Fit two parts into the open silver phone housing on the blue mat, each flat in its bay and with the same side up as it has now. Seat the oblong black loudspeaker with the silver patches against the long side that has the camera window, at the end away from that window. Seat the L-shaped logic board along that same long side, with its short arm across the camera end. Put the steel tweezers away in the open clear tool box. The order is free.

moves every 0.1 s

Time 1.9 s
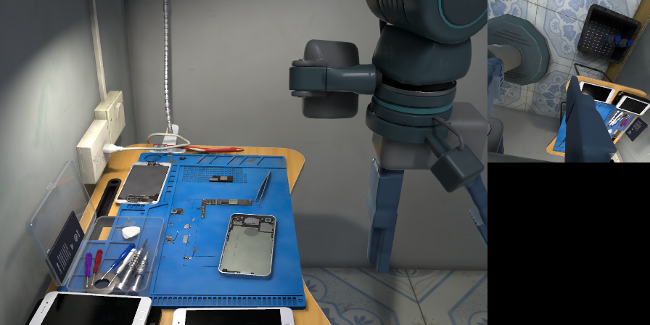C528 R540582353501600500400501503090e578431368

R501499501500500500460
R499502509500500500460
R496506522500501500460
R492511538500502500460
R489515550500503500460
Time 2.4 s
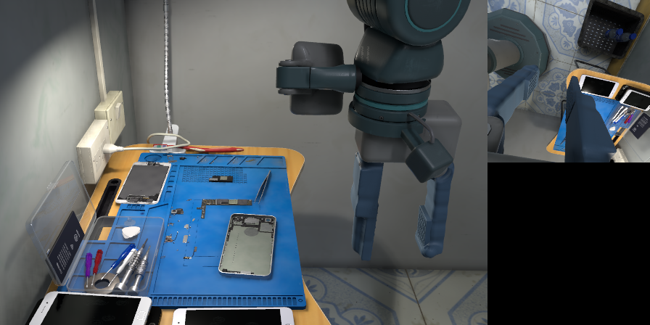C528 R538585364501600500400501505044e574433373

R488518556500503500469
R488518557500503501500
R488518557501503501500
R488517558501503501500
R487518558501503501500
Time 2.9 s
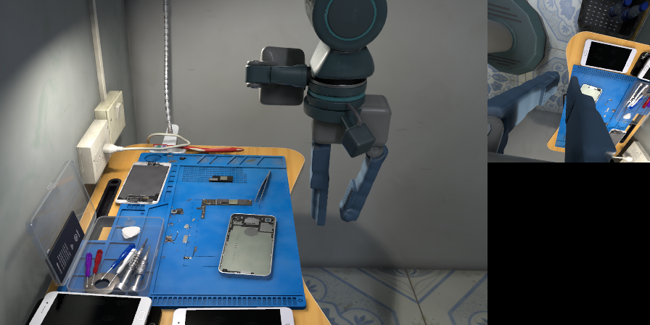C528 R531595393501600499400501510017e564440391

R487518558501504501500
R487518557501504500500
R488517557501503500500
R488517557501503501500
R487518557501503501500
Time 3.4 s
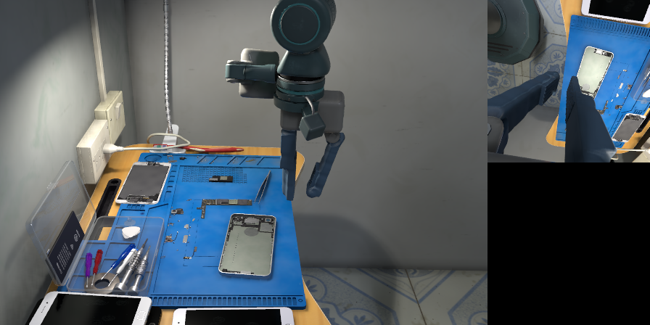C528 R525605422501600499401501516017e558450412

R487518557501503501500
R487518557502503500500
R487518556502503500500
R487520556501503501500
R487521556501503501500
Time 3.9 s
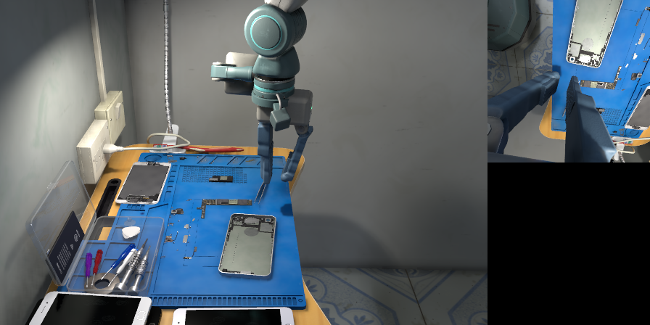C528 R518616451500600499402501521017e556464432

R488521555501503501500
R489519547501503500500
R492515537
R494508522502501501500
R497502510
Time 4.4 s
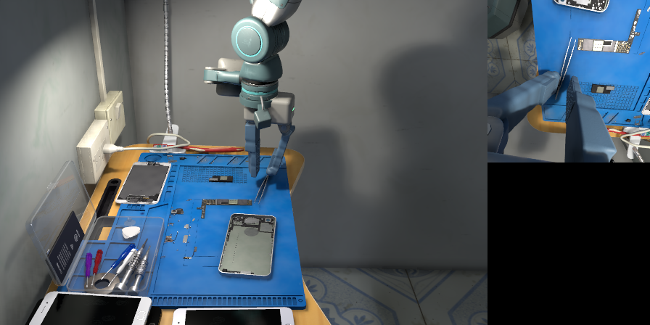C528 R513624470500600499403501525017e556478444

hold
hold
hold
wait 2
R501497498
hold
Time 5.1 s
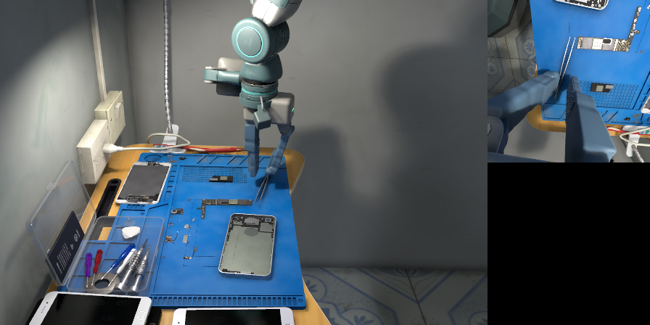C528 R513624471500600500403500525017e556478444

hold
hold
R505510498
R508520497500501500500
R508519497
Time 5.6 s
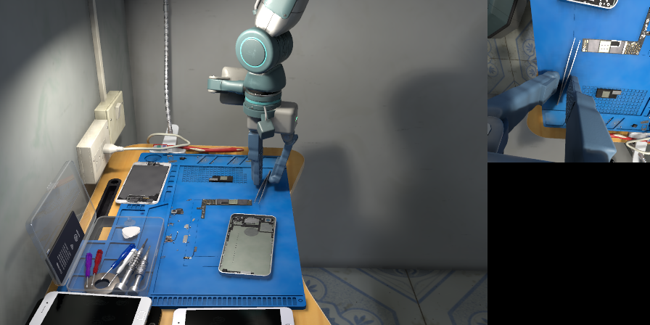C528 R515629470500600500403500525017e556481445

R503509499
hold
hold
hold
hold
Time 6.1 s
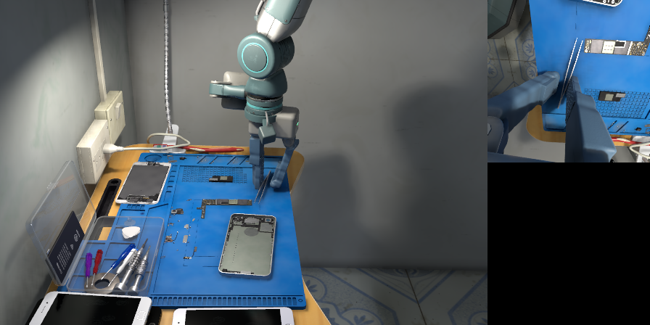C528 R515630470500600500403500525017e556483445

hold
hold
hold
hold
hold
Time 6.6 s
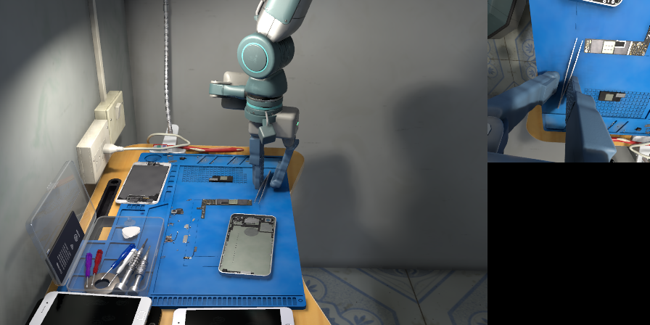C528 R515630470500600500403500525017e556483445

hold
hold
hold
hold
hold
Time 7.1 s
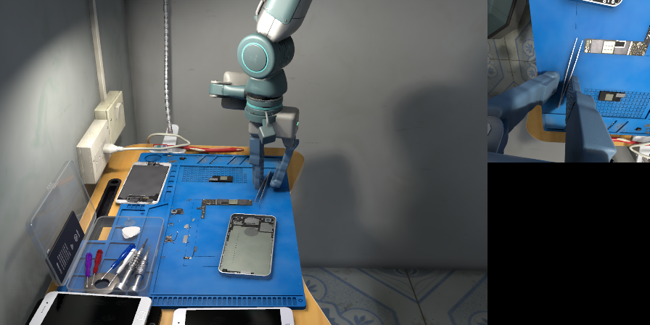C528 R515630470500600500403500525017e556483445

hold
hold
hold
hold
R503499499
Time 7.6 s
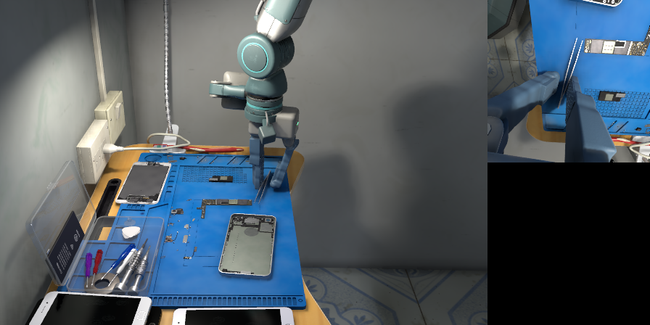C528 R515630470500600500403500525017e556483445

R505498498
R509498497
R511498497
R512498497
R512498496
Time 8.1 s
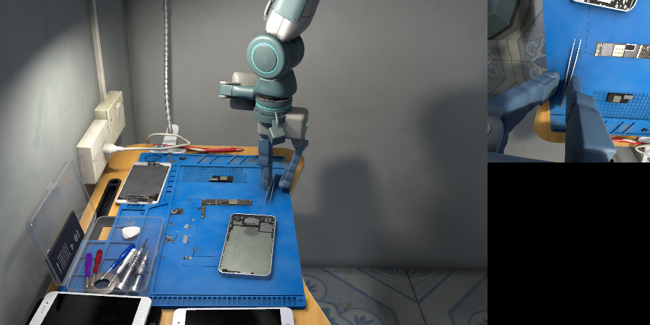C528 R520630468500600500403500525017e556480445

R512498496
R512498497
R510499497
R507499497
hold
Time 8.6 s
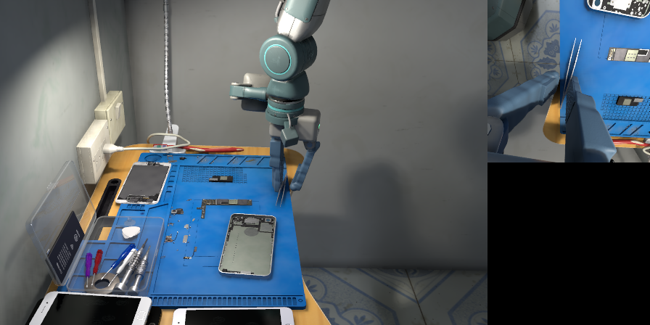C528 R525630467500600500403500525017e558478446

hold
hold
R501499502500497500500
R501498506500495500500
R503498515500496500500
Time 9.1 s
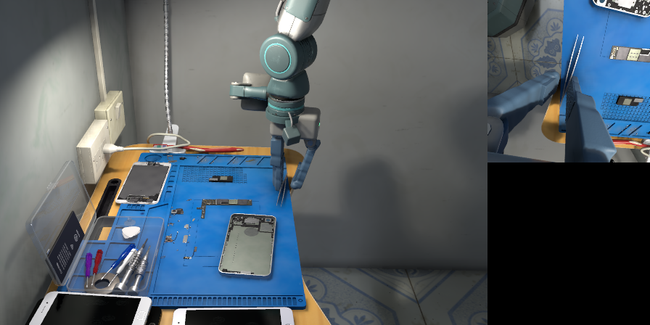C528 R525630469500600500402500521017e558479447

R505498522500499500500
R507499517500504500500
R507499505500508500500
R507499498500513500500
R507498497500517500500
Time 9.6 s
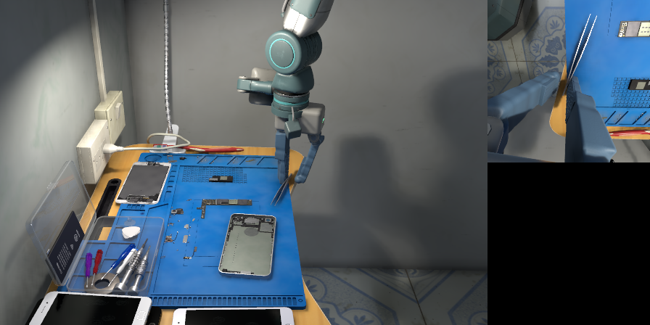C528 R528630474500600499406500534017e560479451

R507498498500519500500
R506498497501519500500
R506499497501519500500
R506499496500519500500
R506499496500519500500
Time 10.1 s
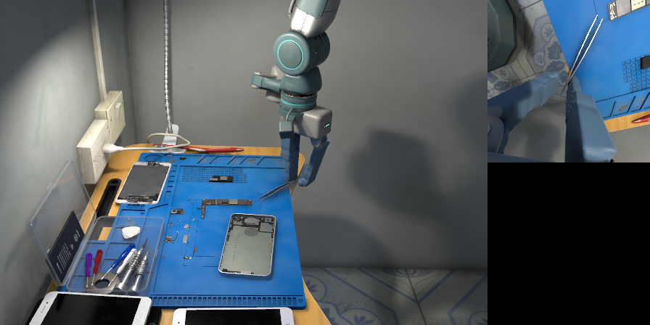C528 R531630473500600500423500564017e561478451

R505499496500519500500
R505499495500519500500
R505499495500519500500
R504498494500519500500
R503498494500518500500
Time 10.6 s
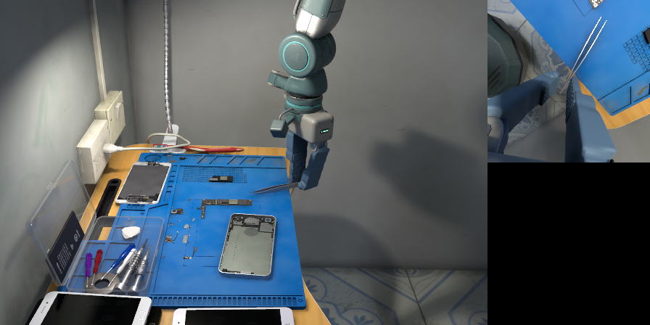C528 R533630470500600500449500586017e561477450

R503498495500516500500
R503499497500512500500
R502499498500507500500
hold
hold
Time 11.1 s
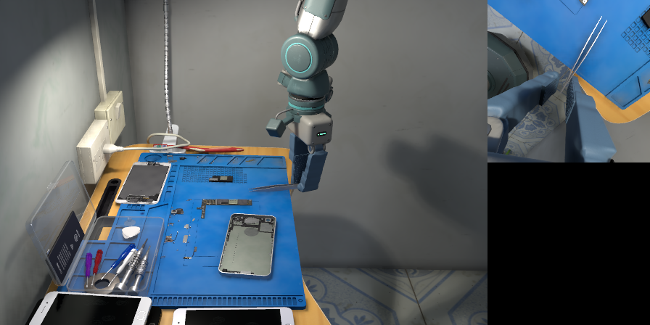C528 R534630469500600500463500593017e561476450

hold
hold
R503498499500505500500
R505498498500511500500
R507499498500514500500
R507500498500514500500
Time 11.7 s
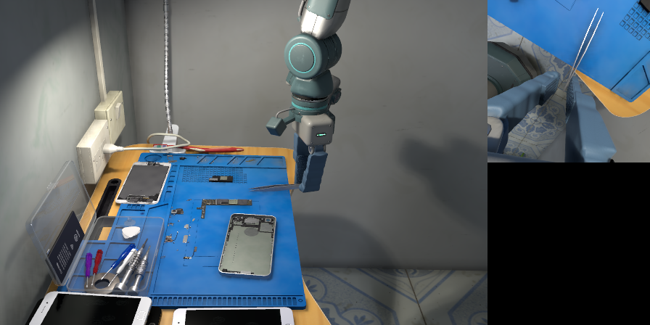C528 R536630469500600500477500597017e561476450

R505503499500510500500
R502507499
R501508499500501500500
R501505499
hold
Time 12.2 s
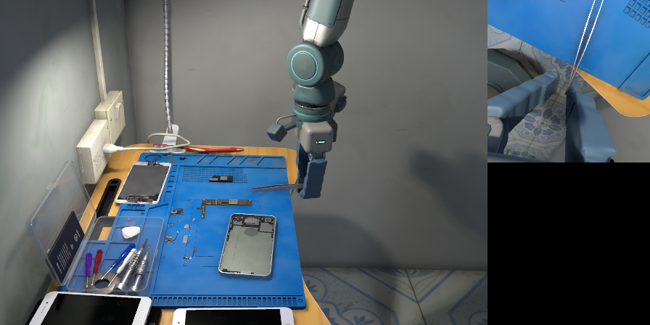C528 R536633469500600500484500599017e561478451

hold
R500499500500500500483
hold
hold
hold
hold
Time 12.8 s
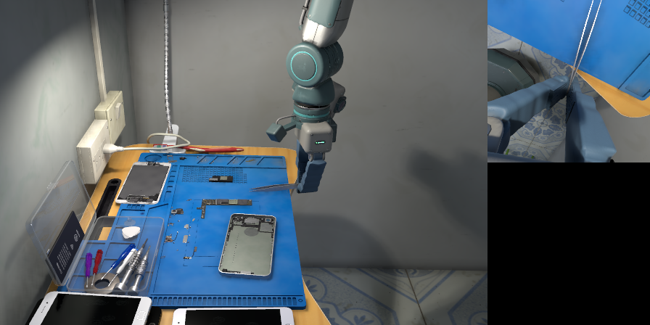C528 R536633469501600500483501599001e561479451

hold
R499485498
R494473495501497500500
R478473487502489500500
R463484477503481500500
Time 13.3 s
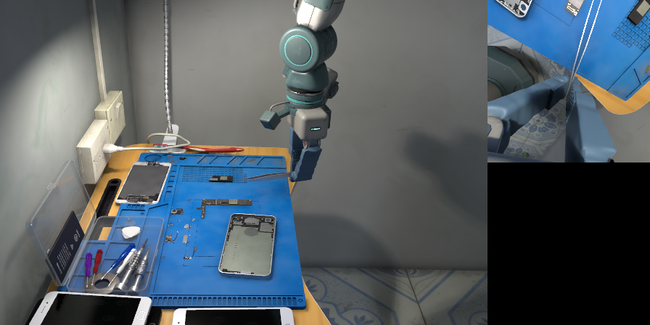C528 R530625465500600501474499596001e560472447

R453491471504476499500
R451494470504475500500
R450495471504475501500
R451496471504475501500
R450495470504475501500
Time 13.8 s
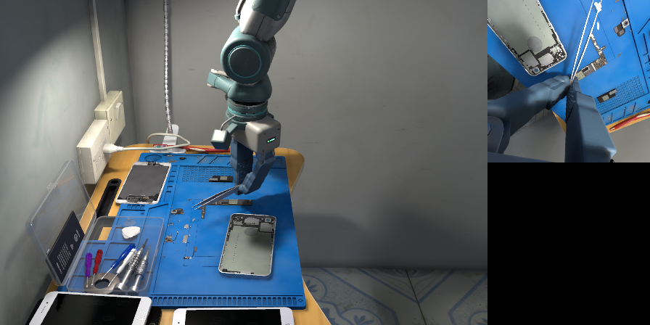C528 R505623451499600509434493575001e550475430

R450496470504475502500
R450495470504475503500
R451496470504474503500
R449495472503474503500
R447497476503473504500
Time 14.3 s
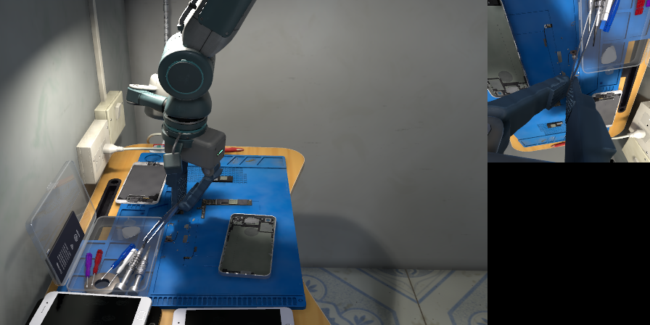C528 R478622436490599513408486537001e544483416

R445497481503472505500
R446498484503472505500
R455498488502476504500
R467499492501483503500
R483499497501491503500
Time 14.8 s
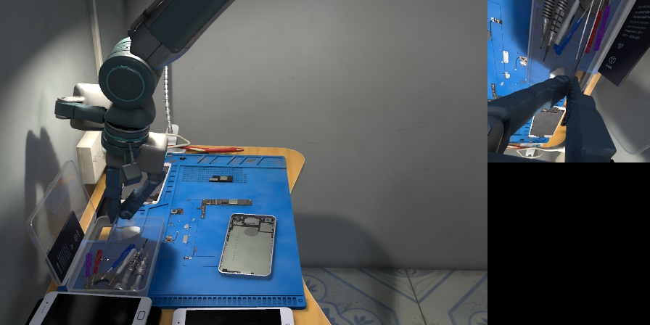C528 R455622429481598510402481497001e540496410

R494499499
hold
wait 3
R501498500
hold
hold
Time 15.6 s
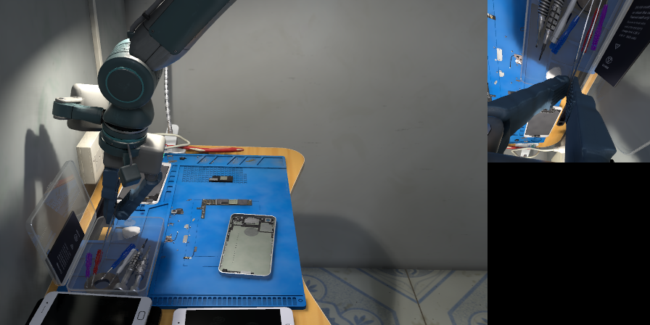C528 R455622429479597510402479496001e540497410

R502509499
R503517498
R503517498
R501508499
hold
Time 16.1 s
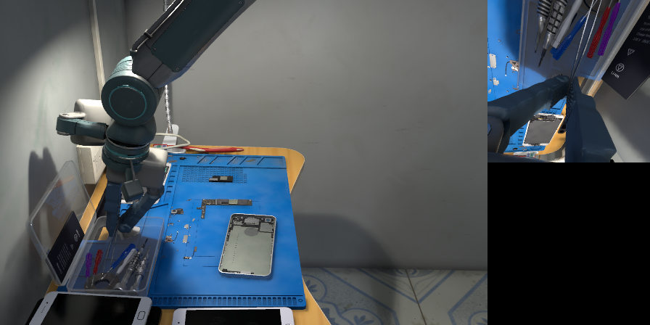C528 R455628429479597510402479496001e540502410

R501499500500499500512
hold
hold
R501499499
hold
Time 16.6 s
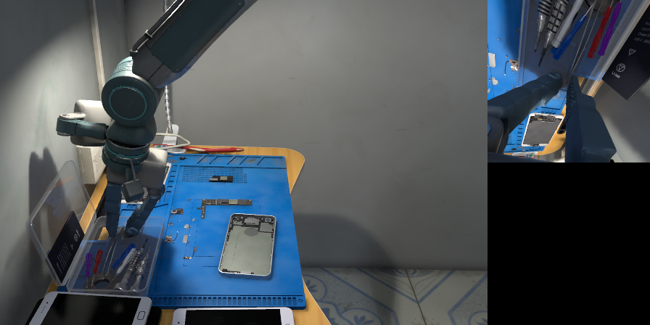C528 R455628429479597510402479496013e540502410

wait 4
R501498499
hold
hold
R501484499
R504471503500501499540
R515471519499501498500
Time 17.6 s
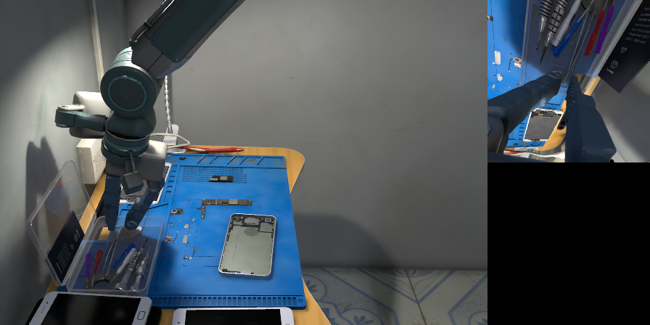C528 R456622429479597510402479496013e540497410

R529485536497501496500
R536496547496501496500
R537500549496501495500
R538504549497502495500
R538506548497502495500
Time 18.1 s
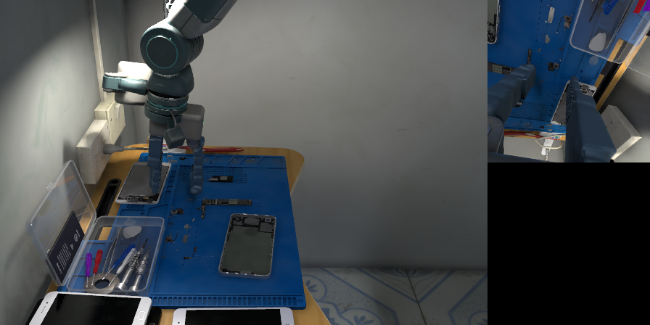C528 R472620452486599505401486499053e545489426

R538507547497501495500
R536507546497501495500
R530506538498501496500
R522504528499501497500
R512501514
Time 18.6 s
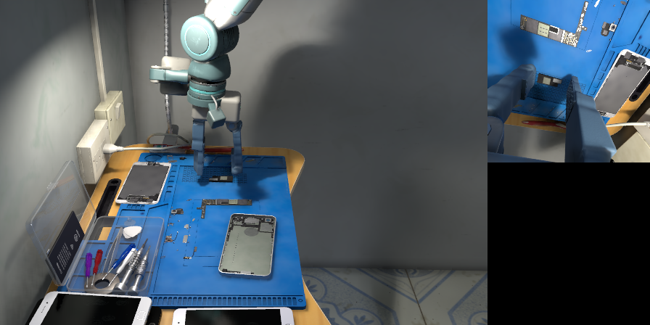C528 R488624473493600500400493501053e551491441

R505499505500500499500
hold
hold
R501509499501501500500
R501518499
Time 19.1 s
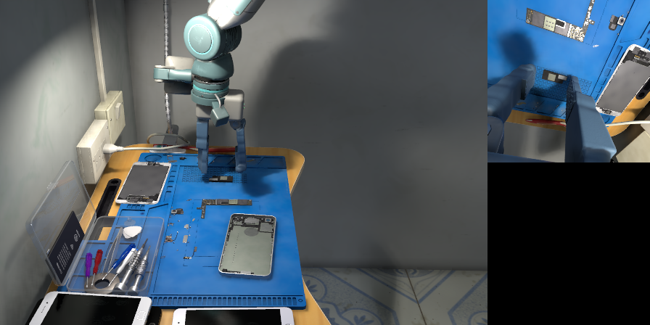C528 R489625474494600500400494502053e552492442

R502518499
R501507500
R501501500
hold
hold
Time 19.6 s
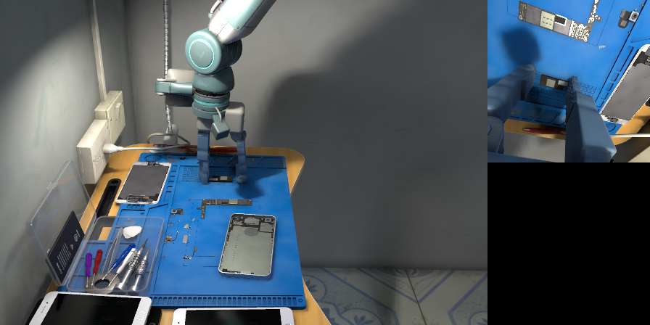C528 R490630474494600500400494502053e551497442

hold
hold
hold
hold
hold
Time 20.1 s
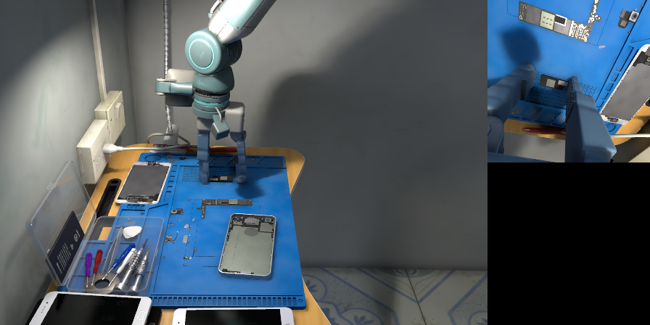C528 R490630474494600500400494502053e551497442

hold
hold
hold
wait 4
R504499499
R508498499
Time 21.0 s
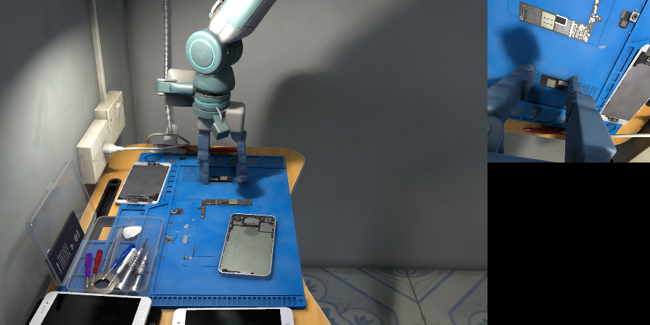C528 R490630474494600500400494502053e551496442

R515498499
R520498499
R523498499
R523499499
R523498499
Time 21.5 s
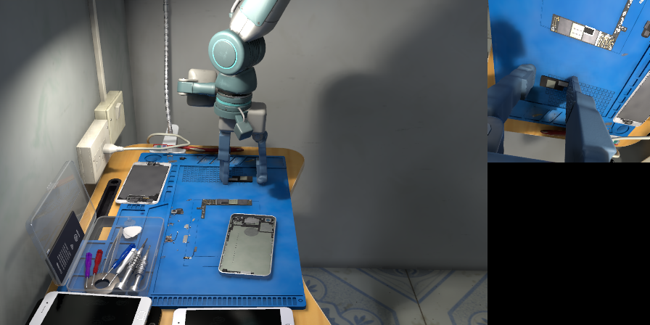C528 R500630474494600500400494502053e553490444

R523498499
R523498498
R522499498
R523499499
R523498499
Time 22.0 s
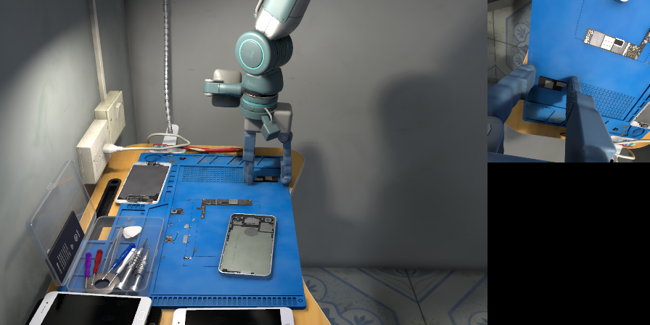C528 R512630474494600500400494502053e556484447

R523499499
R522499499
R517499499
R512498499
R506499499
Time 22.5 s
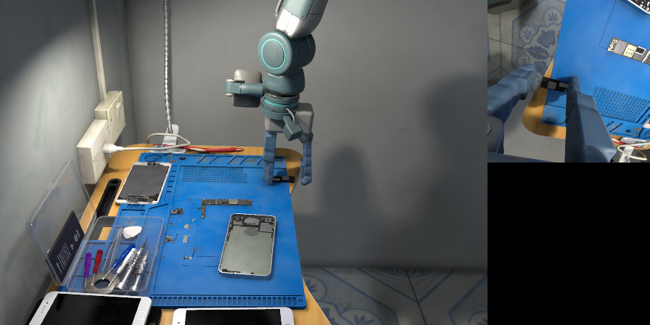C528 R521630473494600500400494502053e559480449

hold
hold
hold
hold
hold
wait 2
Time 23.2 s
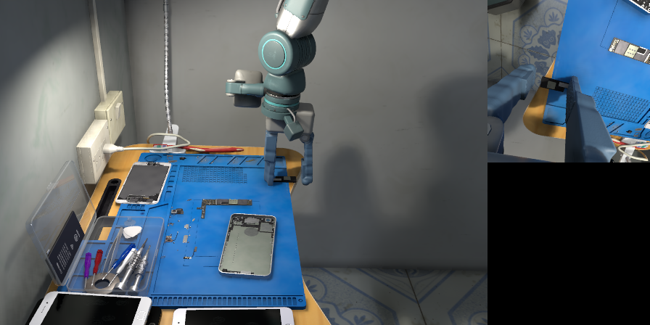C528 R521630473494600500400494502053e559480449

hold
hold
hold
hold
hold
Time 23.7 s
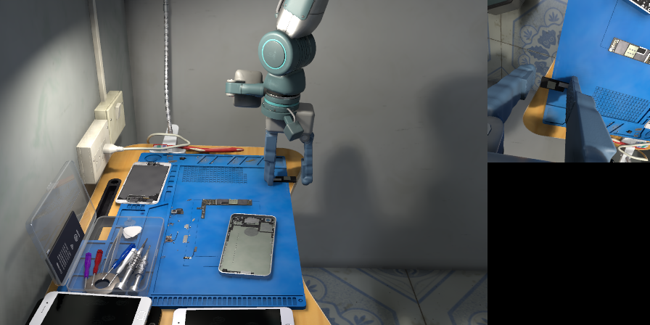C528 R521630473494600500400494502053e559480449

hold
hold
hold
hold
hold
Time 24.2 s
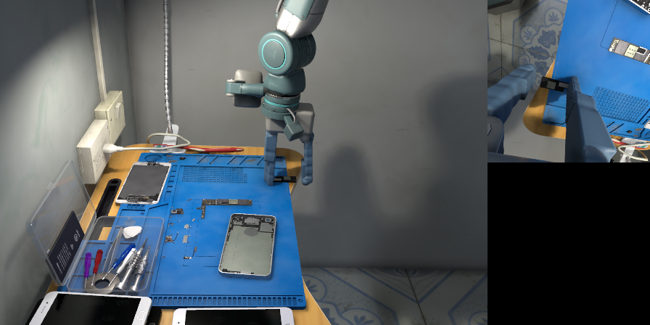C528 R521630473494600500400494502053e559480449

hold
hold
R501499498499500504500
R501499499500500507500
R502498500500500508500
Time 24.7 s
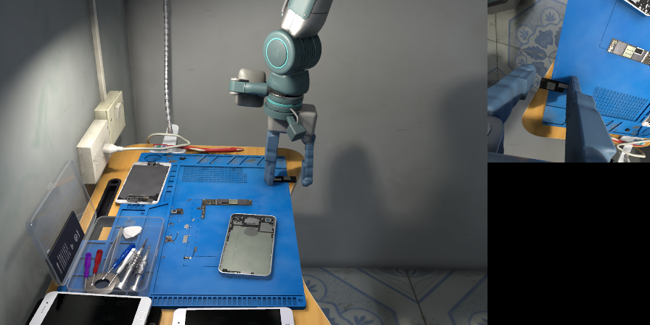C528 R521630473489599500401489502053e560479450

R502498500501500507500
hold
R501499500
hold
hold
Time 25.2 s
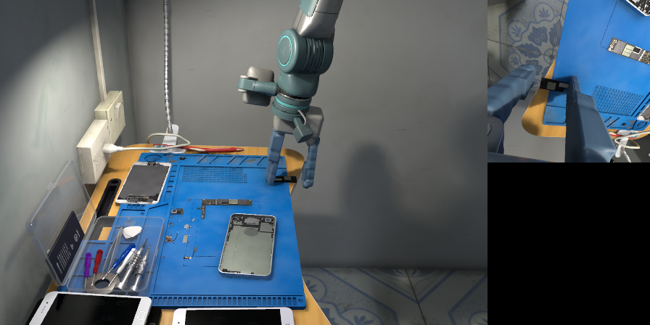C528 R521630473483599501401483502053e561478451

hold
R501498499500500500487
hold
hold
R501499499
